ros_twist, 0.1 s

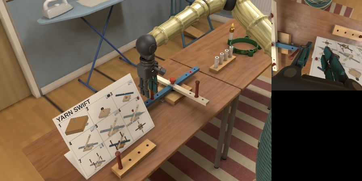R 688 -70 230, 1 -1 -100, 36 93 0, 40. Base. Camera 238 751 959, 42 -67 -61, -88 -48 -9

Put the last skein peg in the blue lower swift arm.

twist: {linear: {x: -0.011, y: 0.241, z: -0.001}, angular: {x: 0.00, y: 0.00, z: 0.00}}
gripper: {position: 0.040}
cmd_vel: {linear: {x: 0.000, y: 0.000}, angular: {z: 0.00}}
